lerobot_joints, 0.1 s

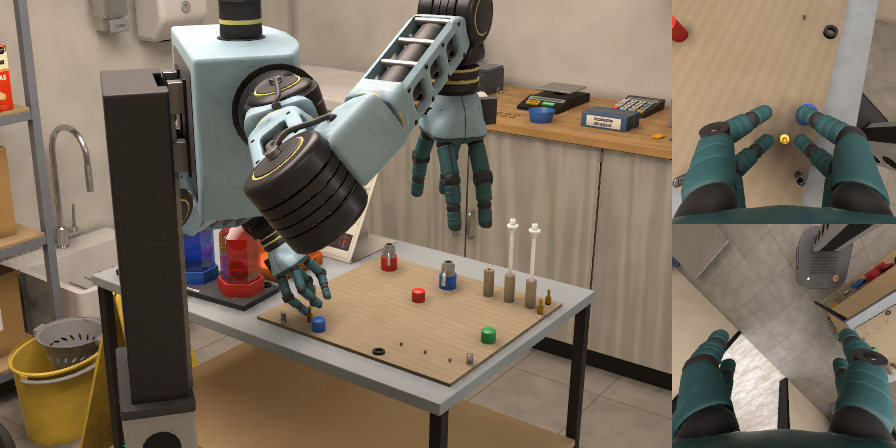R joints 107 104 -70 142 -62 115 134, 241 -340 484, 0 0 -100, 0 100 0, 112, tips 19 -66 131, 19 66 131, -19 66 131, -19 -66 131. L joints -35 -5 43 106 57 -74 -1, 231 362 55, 46 -35 -82, -61 -79 0, 25, tips 18 21 131, 19 -20 130, -19 -20 130, -19 20 130. Torso joints 860. Base. Camera -156 -1362 839, 23 92 -33, 97 -25 -1
{"right_j1.pos": 107.5, "right_j2.pos": 104.0, "right_j3.pos": -70.4, "right_j4.pos": 142.3, "right_j5.pos": -62.0, "right_j6.pos": 114.9, "right_j7.pos": 133.8, "right_grip.pos": 100, "right_thumb_x.pos": 18.6, "right_thumb_y.pos": -65.9, "right_thumb_z.pos": 131.1, "right_index_x.pos": 18.6, "right_index_y.pos": 65.7, "right_index_z.pos": 131.2, "right_middle_x.pos": -18.6, "right_middle_y.pos": 65.7, "right_middle_z.pos": 131.2, "right_ring_x.pos": -18.6, "right_ring_y.pos": -65.7, "right_ring_z.pos": 131.2, "left_j1.pos": -35.2, "left_j2.pos": -5.0, "left_j3.pos": 42.8, "left_j4.pos": 105.8, "left_j5.pos": 56.6, "left_j6.pos": -74.2, "left_j7.pos": -0.9, "left_grip.pos": 22, "left_thumb_x.pos": 18.4, "left_thumb_y.pos": 20.6, "left_thumb_z.pos": 130.7, "left_index_x.pos": 18.6, "left_index_y.pos": -20.2, "left_index_z.pos": 130.3, "left_middle_x.pos": -18.6, "left_middle_y.pos": -20.1, "left_middle_z.pos": 130.5, "left_ring_x.pos": -18.6, "left_ring_y.pos": 20.1, "left_ring_z.pos": 130.5, "t1.pos": 859.7, "forward.pos": 0.0, "left.pos": 0.0, "turn_left.pos": 0.0}

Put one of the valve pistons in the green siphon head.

{"right_j1.pos": 107.5, "right_j2.pos": 104.0, "right_j3.pos": -70.4, "right_j4.pos": 142.3, "right_j5.pos": -62.0, "right_j6.pos": 114.9, "right_j7.pos": 133.8, "right_grip.pos": 100, "right_thumb_x.pos": 18.6, "right_thumb_y.pos": -65.8, "right_thumb_z.pos": 131.2, "right_index_x.pos": 18.6, "right_index_y.pos": 65.7, "right_index_z.pos": 131.2, "right_middle_x.pos": -18.6, "right_middle_y.pos": 65.7, "right_middle_z.pos": 131.2, "right_ring_x.pos": -18.6, "right_ring_y.pos": -65.7, "right_ring_z.pos": 131.2, "left_j1.pos": -35.3, "left_j2.pos": -5.3, "left_j3.pos": 42.7, "left_j4.pos": 105.8, "left_j5.pos": 56.4, "left_j6.pos": -73.9, "left_j7.pos": -0.9, "left_grip.pos": 24, "left_thumb_x.pos": 18.4, "left_thumb_y.pos": 21.2, "left_thumb_z.pos": 130.9, "left_index_x.pos": 18.6, "left_index_y.pos": -21.4, "left_index_z.pos": 130.5, "left_middle_x.pos": -18.6, "left_middle_y.pos": -22.0, "left_middle_z.pos": 130.7, "left_ring_x.pos": -18.6, "left_ring_y.pos": 22.1, "left_ring_z.pos": 130.7, "t1.pos": 859.7, "forward.pos": 0.1, "left.pos": 0.2, "turn_left.pos": 0.0}
